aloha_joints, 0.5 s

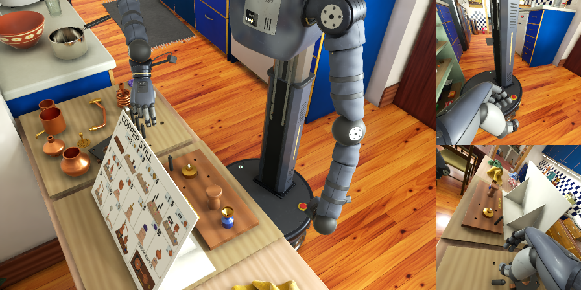R joints 63 65 -93 119 55 -36 17, 439 -184 930, 1 1 -100, 66 75 1, 31, tips 15 24 124, 23 70 125, 6 70 125, -10 41 66, -21 40 60. L joints 9 26 -38 26 70 -81 -120, 113 366 584, -58 21 -79, 33 94 1, 37, tips 15 -21 124, 21 -72 126, 4 -73 125, -13 -73 121, -28 -75 109. Torso joints 797. Base. Camera 1017 637 1758, -53 -48 -70, -67 74 0
[0.162, 0.453, -0.667, 0.449, 1.223, -1.405, -2.092, 0.39, 0.015, -0.021, 0.124, 0.021, -0.072, 0.126, 0.004, -0.073, 0.125, -0.013, -0.073, 0.121, -0.028, -0.075, 0.109, 1.103, 1.131, -1.621, 2.083, 0.968, -0.623, 0.291, 0.32, 0.015, 0.024, 0.124, 0.023, 0.070, 0.125, 0.006, 0.070, 0.125, -0.010, 0.041, 0.066, -0.021, 0.040, 0.060, 0.797, 0.000, 0.000, 0.000]

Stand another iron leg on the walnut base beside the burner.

[0.162, 0.453, -0.667, 0.447, 1.223, -1.405, -2.094, 0.39, 0.015, -0.020, 0.124, 0.021, -0.073, 0.125, 0.004, -0.073, 0.125, -0.013, -0.073, 0.121, -0.028, -0.075, 0.109, 1.043, 1.215, -1.615, 2.021, 0.941, -0.548, 0.311, 0.32, 0.015, 0.025, 0.125, 0.023, 0.070, 0.125, 0.006, 0.070, 0.125, -0.010, 0.041, 0.066, -0.021, 0.040, 0.059, 0.797, 0.000, 0.000, 0.000]
